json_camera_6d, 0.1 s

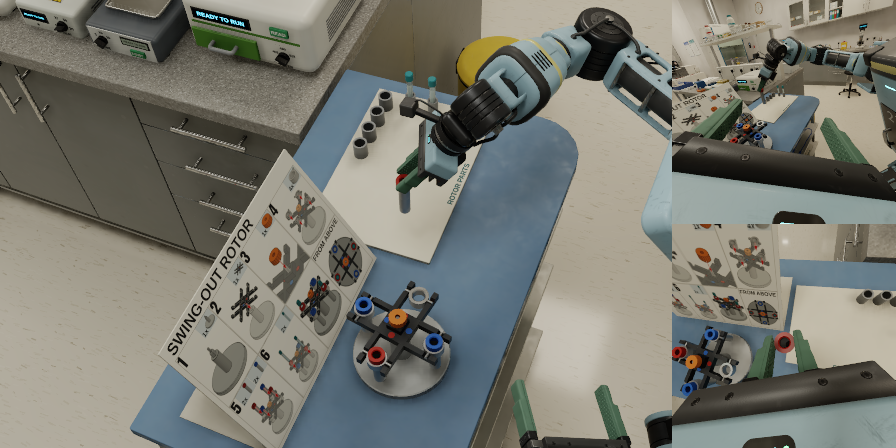R 117 -78 1496, -50 47 73, 8 -81 58, 26. L 289 218 1129, -9 -76 64, 96 10 26, 110. Base. Camera 2296, -11 -58 -81
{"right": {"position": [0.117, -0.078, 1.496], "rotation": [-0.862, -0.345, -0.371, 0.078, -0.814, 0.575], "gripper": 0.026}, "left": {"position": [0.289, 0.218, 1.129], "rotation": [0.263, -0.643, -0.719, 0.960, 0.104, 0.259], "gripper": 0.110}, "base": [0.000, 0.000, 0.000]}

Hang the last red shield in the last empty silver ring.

{"right": {"position": [0.121, -0.035, 1.462], "rotation": [-0.867, -0.285, -0.409, -0.009, -0.812, 0.584], "gripper": 0.020}, "left": {"position": [0.289, 0.218, 1.130], "rotation": [0.262, -0.643, -0.720, 0.961, 0.103, 0.258], "gripper": 0.110}, "base": [0.000, 0.000, 0.000]}
